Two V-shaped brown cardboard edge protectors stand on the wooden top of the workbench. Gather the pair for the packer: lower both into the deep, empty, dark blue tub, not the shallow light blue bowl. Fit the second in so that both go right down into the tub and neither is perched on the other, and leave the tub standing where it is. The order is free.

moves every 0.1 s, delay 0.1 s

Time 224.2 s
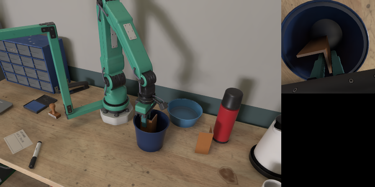C534 R507655415500600500453500412017

R500492499
R500482499
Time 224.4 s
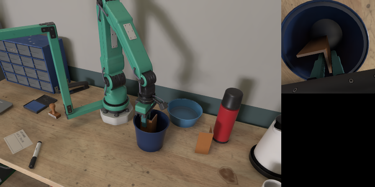C534 R507654415500600500453500412017

R501467499
R505456499500499500503
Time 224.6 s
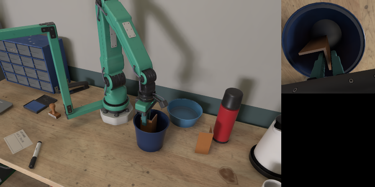C534 R507651415500600500453500412017

R519455495500495500500
R534461490500491500507
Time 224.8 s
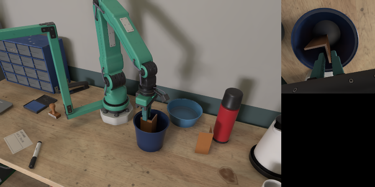C534 R508643414500600500453500411020

R548473485500489500500
R555484482500489500503
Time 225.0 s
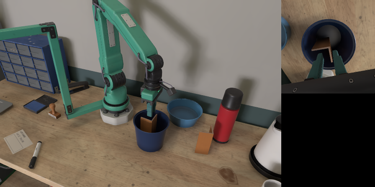C534 R515636413500600500459500409024

R559493481500489500500
R560497481500490500503
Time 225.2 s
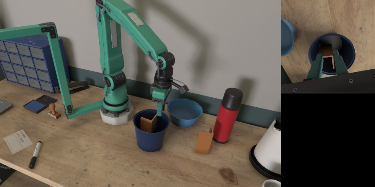C534 R524634409500600500465500406027

R561500481500491500500
R561501481500492500504
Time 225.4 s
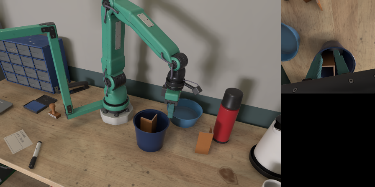C534 R535633406500600500471500404030

R561504481500493499500
R559508481499494499500
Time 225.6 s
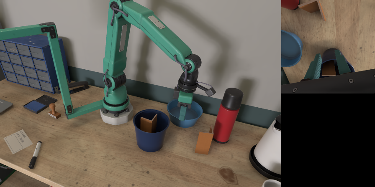C534 R545633403499600501475500403034

R555517482499495499500
R548524484
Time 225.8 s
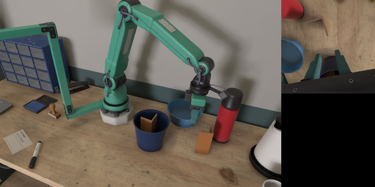C534 R556635400500600500479500402034

R534527489500498500500
R519524494500499500503
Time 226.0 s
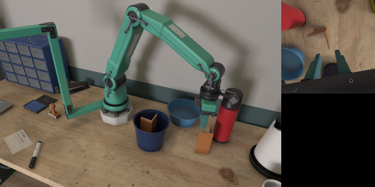C534 R564639397500600500481500402034

R508516497
R502508499
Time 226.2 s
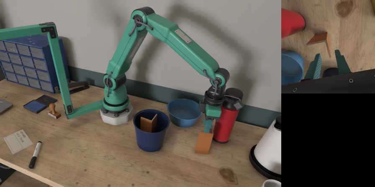C534 R567643396499600500481500402034

hold
hold
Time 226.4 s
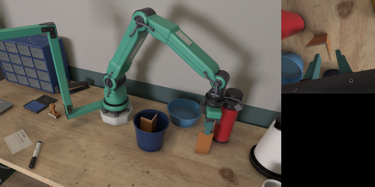C534 R567644396500600500481500402037

hold
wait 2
R500509499
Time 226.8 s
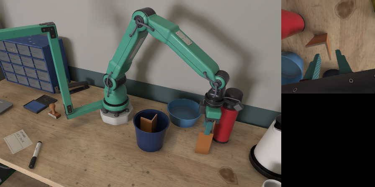C534 R567644396500600500481500402037

R500518499
R500526500
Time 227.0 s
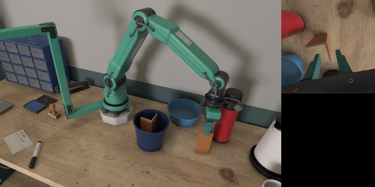C534 R567646396500600500481500402037

R500526500
R500522500
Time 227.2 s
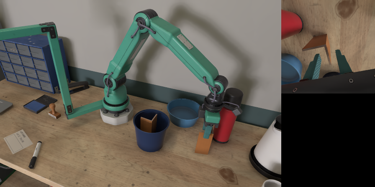C534 R567650396500600500481500402037

R500516500
R500509500
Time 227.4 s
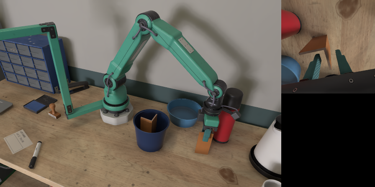C534 R567654396500600500481500402037

R500504500
hold
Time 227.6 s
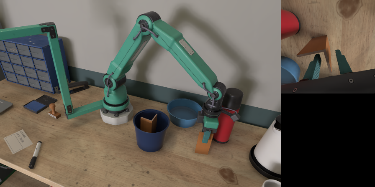C534 R567655396500600500481500402037

R500500500500500500470
hold
R500500500
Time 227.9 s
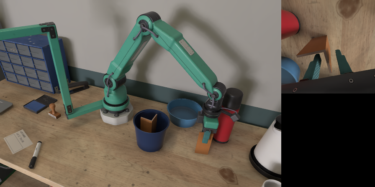C534 R567656396500600500481500402037

hold
hold
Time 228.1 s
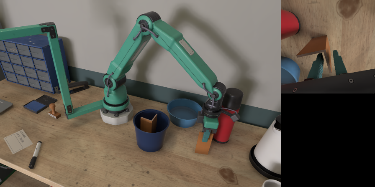C534 R567656396500600500481500402013

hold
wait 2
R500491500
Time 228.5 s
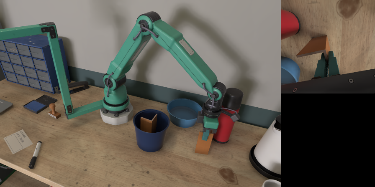C534 R567656396500600500481500402005

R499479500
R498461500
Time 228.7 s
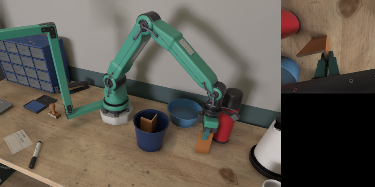C534 R567654396500600500481500402005

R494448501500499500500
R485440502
